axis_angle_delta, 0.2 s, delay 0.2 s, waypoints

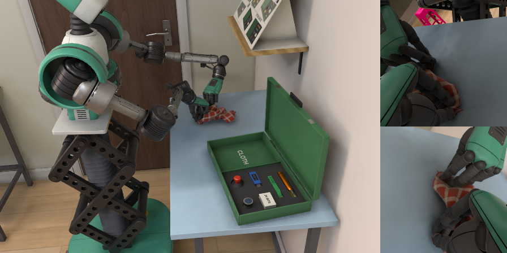R 402 193 15, -2 -1 -100, 74 67 -2, 0, tips 15 38 125, 24 49 125, 7 51 125, -10 40 58, -21 40 53. L 467 294 17, -2 -4 -100, 59 80 -5, 0, tips 14 -37 125, 22 -51 126, 6 -52 125, -10 -40 60, -21 -40 54. Base. Camera 363 -1170 855, 0 84 -54, 100 -4 -7

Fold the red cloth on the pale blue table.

right position: 0.0 -0.2 0.2; rotation: 0.64 -0.71 0.31 0.4; thumb: 0.3 2.4 -0.9; index: -0.3 -0.9 -0.4; middle: -0.2 -1.0 -0.6; ring: 0.0 0.1 -0.1; little: 0.0 0.2 -0.2
left position: -0.2 0.0 0.4; rotation: -0.35 0.92 -0.17 0.5; thumb: 0.4 -2.7 -1.1; index: -0.2 1.2 -0.5; middle: -0.1 1.1 -0.6; ring: 0.0 -0.1 -0.3; little: 0.0 -0.1 -0.2
base: 0.0 0.0 0.0
